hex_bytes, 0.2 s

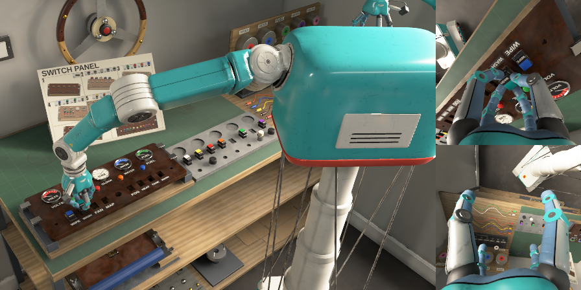R 536 637 1439, 0 100 0, -100 0 -9, 126, tips 0 -73 123, 72 0 123, 0 72 123, -72 0 123. L -344 1009 978, 0 100 1, -75 1 -66, 13, tips 0 13 123, 19 0 123, 0 -13 123, -18 0 123. Base. Camera 1111, 4 62 79, 100 -6 0

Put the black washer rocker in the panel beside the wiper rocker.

8008008008008008000008008008008008008008008008008008008008017FF843800800800FFF800800800800800800800800800800800800800800800
